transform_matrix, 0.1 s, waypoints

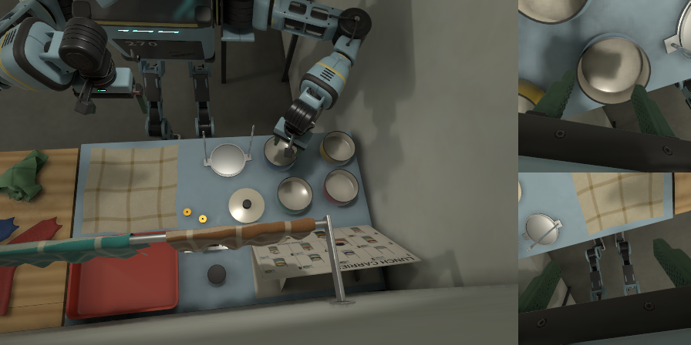R 429 -55 398, 0 0 -100, 0 -100 0, 110. L 410 407 126, -1 0 -100, -54 -84 0, 68. Base. Camera 872 187 1106, -35 11 -93, 6 99 10
right matrix: 1.000 0.001 -0.001 0.429 0.001 -1.000 0.002 -0.055 -0.001 -0.002 -1.000 0.398; gripper: 0.110
left matrix: 0.844 -0.536 -0.006 0.410 -0.536 -0.844 0.003 0.407 -0.006 0.000 -1.000 0.126; gripper: 0.068
base: 0.000 0.000 0.000

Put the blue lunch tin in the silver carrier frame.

right matrix: 1.000 0.001 0.000 0.429 0.001 -1.000 0.002 -0.055 0.000 -0.002 -1.000 0.398
left matrix: 0.761 -0.648 -0.009 0.395 -0.648 -0.761 0.000 0.407 -0.007 0.006 -1.000 0.119; gripper: 0.062
